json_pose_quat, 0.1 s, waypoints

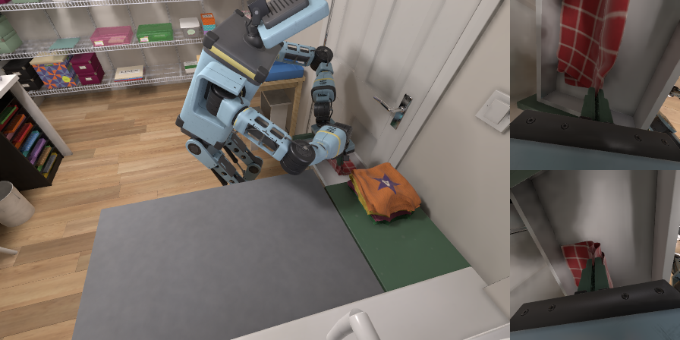R 568 -50 739, 22 15 -96, -84 -47 -27, 3. L 482 90 738, 25 8 -97, -84 -47 -25, 4. Base. Camera 378 -950 1553, -18 66 -73, 97 26 0
{"right": {"position": [0.568, -0.050, 0.739], "rotation": [0.122, -0.855, 0.500, -0.058], "gripper": 0.003}, "left": {"position": [0.482, 0.090, 0.738], "rotation": [0.097, -0.854, 0.504, -0.088], "gripper": 0.004}, "base": [0.000, 0.000, 0.000]}

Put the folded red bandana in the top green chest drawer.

{"right": {"position": [0.544, -0.063, 0.709], "rotation": [0.076, -0.860, 0.504, -0.030], "gripper": 0.000}, "left": {"position": [0.458, 0.078, 0.708], "rotation": [0.050, -0.859, 0.505, -0.059], "gripper": 0.000}}
